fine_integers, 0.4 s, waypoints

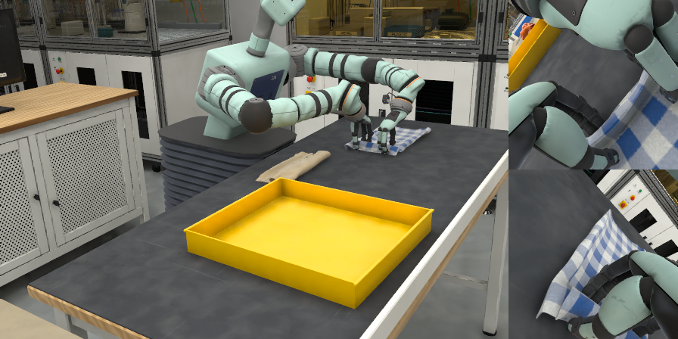R 545 -35 764, 1 4 -100, 14 99 4, 27, tips 13 15 105, 18 55 106, 3 54 106. L 632 -47 763, 0 0 -100, 14 99 0, 25, tips 12 -15 104, 18 -52 106, 3 -53 105. Base. Camera 1236 -1557 1289, -55 76 -34, 82 57 -5
54514,-3485,76350,2160,31308,597,2672,1269,1506,10500,1760,5473,10593,299,5403,10561,63213,-4659,76290,2136,31309,4,2488,1218,-1484,10445,1794,-5210,10568,340,-5254,10544,0,0,0

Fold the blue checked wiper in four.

54585,-3277,76080,2141,31313,574,875,1255,2440,10390,1757,4322,10509,393,4491,10462,63312,-4377,76025,2139,31329,-7,805,1227,-2369,10463,1800,-4238,10568,341,-4362,10553,23,42,3
